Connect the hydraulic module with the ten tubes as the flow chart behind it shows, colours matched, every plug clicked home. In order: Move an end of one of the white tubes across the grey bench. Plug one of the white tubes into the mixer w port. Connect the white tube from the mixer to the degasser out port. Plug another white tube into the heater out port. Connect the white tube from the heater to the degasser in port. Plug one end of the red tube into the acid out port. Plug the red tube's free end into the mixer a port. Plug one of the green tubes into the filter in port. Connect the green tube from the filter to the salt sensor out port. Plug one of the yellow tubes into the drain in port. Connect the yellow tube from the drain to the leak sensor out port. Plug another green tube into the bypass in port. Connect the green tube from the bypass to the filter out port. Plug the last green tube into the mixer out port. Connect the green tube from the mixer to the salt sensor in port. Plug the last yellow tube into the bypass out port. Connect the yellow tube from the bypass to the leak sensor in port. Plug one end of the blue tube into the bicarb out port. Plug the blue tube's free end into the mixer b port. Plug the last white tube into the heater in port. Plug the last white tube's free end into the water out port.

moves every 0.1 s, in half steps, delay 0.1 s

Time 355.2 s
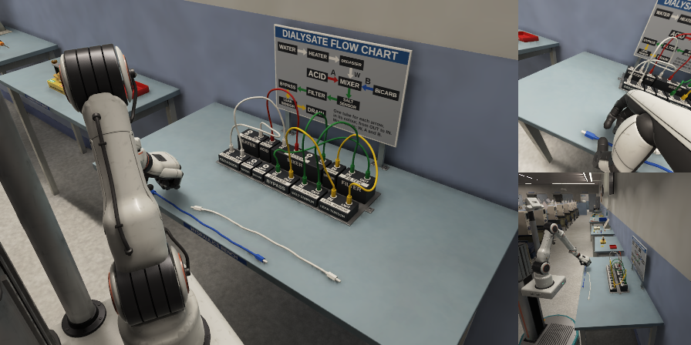C535 R408697522472594520566503575009t524545655i525589657m509561605r486557594l469555585e432562415

R502498498
hold
R502498498
R504498500
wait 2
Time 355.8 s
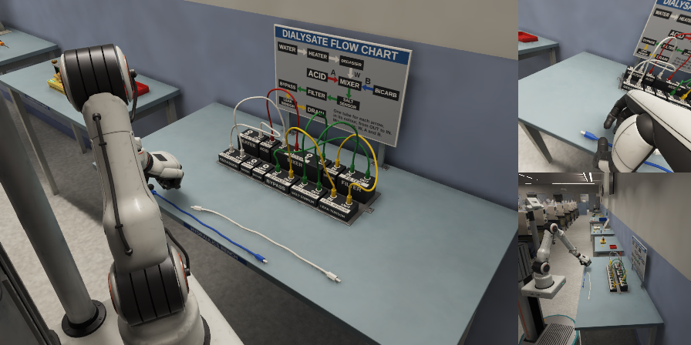C535 R409697522472594520566503575009t524545655i525589657m509561605r486557594l469555585e432562415

hold
R500510498
R500522498
R498532500
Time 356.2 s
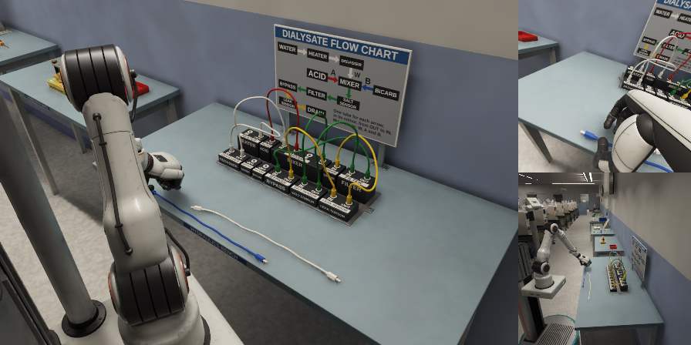C535 R409698522472594520566503575009t524545655i525589657m509561605r486557594l469555585e432562415

R498534502
R500530500498502500500
R502522498
R502516498500500500500
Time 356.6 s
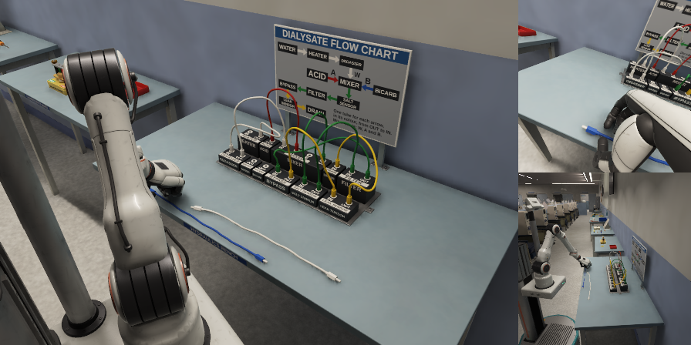C535 R408705523472594519566504575009t524545655i525589657m509561605r486557594l469555585e430565420

R502510498
R500504496
R500504496
hold
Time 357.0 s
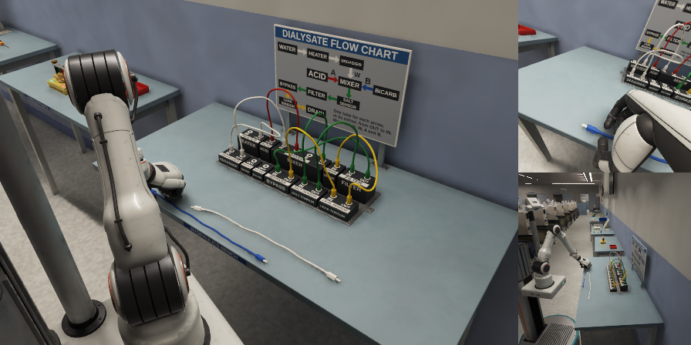C535 R408707523472594520566504575009t524545655i525589656m509561605r486557594l469555585e430566422

hold
R498504496t500504500i500496501
R496504496
Rt500504500i500496501
Rt500503500i500496501
Ri500496501
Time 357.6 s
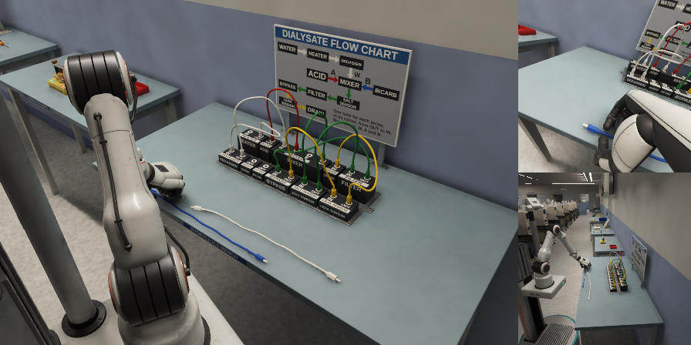C535 R408707523473594520566503575003t525548655i525585656m509561605r486557594l469555585e429566422

Rt500503500i501496501
Rt500503500i501496500
Rt499504500i500496500
R500504496i500496500
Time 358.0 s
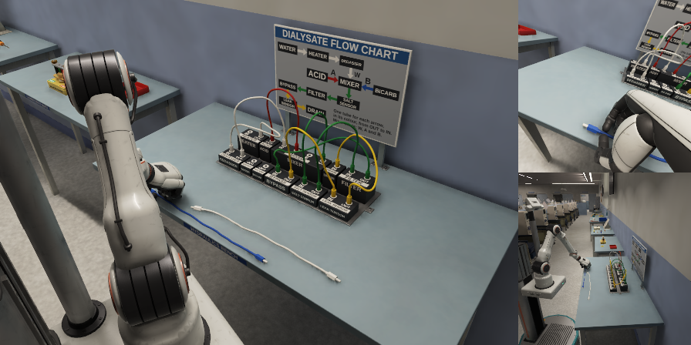C535 R408707523473594520566503575000t525552654i526580656m509562605r486557594l469555585e429566422

R500502496t500503501i500496501
R502496496t500503500
R502488496t500504500i501495500
R500472498t500506499i500499499
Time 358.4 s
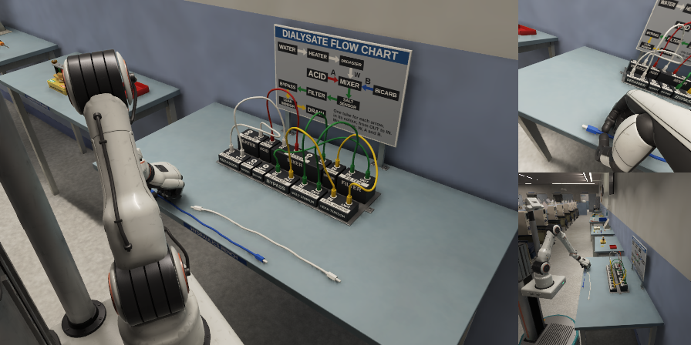C535 R408707522472594520566504575000t525554655i526577658m509561605r486557594l470555585e429566421

R500458498t500502499i500498499
R500454498t500508495i501491495m500500498r500500498l501500498
R502460498t502514492i503484491m500499495r500500496l501501496
R500476500t503520489i504480488r500500496
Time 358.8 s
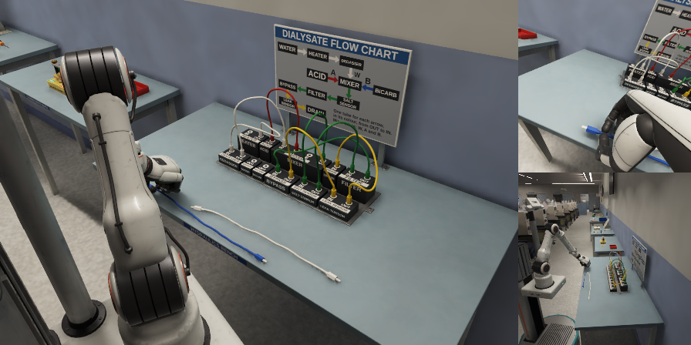C535 R408699522472594520566504575000t525555656i526577658m509562605r486557594l470555585e431563416

Rm500500495r500500496l501501496
Rm500500495r500500496l501501496
R502498498r500500496
Rm500500496r500501496l500501497
